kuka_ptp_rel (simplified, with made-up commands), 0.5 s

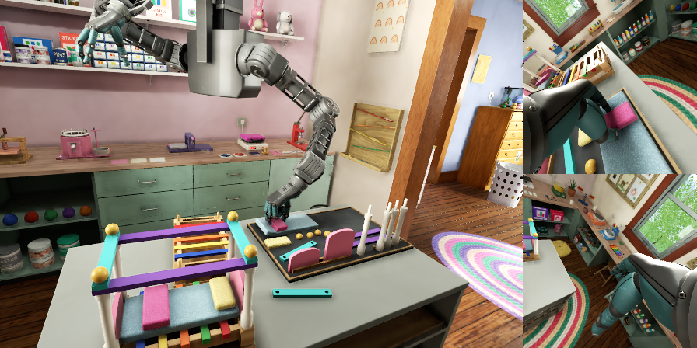R joints 112 15 -91 92 -105 86 -102, 544 49 517, 0 0 -100, 100 0 0, 96, tips 15 -12 123, 21 106 124, 4 106 125, -13 107 122. L joints -48 40 28 101 86 -48 -64, 268 502 43, -1 0 -100, -85 52 0, 21, tips 15 -21 124, 15 -70 125, 6 -43 69, -10 -40 61. Torso joints 605. Base. Camera 1006 909 507, -79 -51 -34, -56 82 6

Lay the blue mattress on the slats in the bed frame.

L: PTP_REL {A1 -2.51, A2 0.32, A3 3.06, A4 3.44, A5 -0.07, A6 -1.27, A7 2.42}
L: GRIP(6.4)
L: SET_middle({middle_x 0.1, middle_y -0.1, middle_z -5.0})
L: SET_ring({ring_x 0.0, ring_y -1.0, ring_z -3.6})
